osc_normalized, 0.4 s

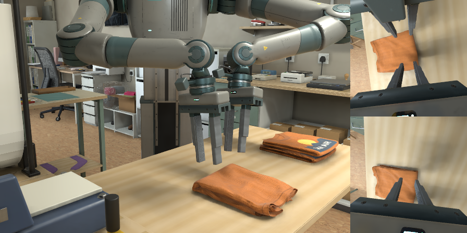R 622 89 90, 11 10 -99, -73 -67 -15, 43. L 539 173 89, 28 -10 -95, -73 -67 -15, 34. Base. Camera 1432 -39 388, -97 5 -23, 5 100 0

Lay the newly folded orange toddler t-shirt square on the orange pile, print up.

[-0.003, -0.004, -0.002, 0.000, 0.000, 0.000, 0.33, -0.004, -0.003, -0.001, 0.000, 0.000, 0.000, 0.47, 0.000, 0.000, 0.000]
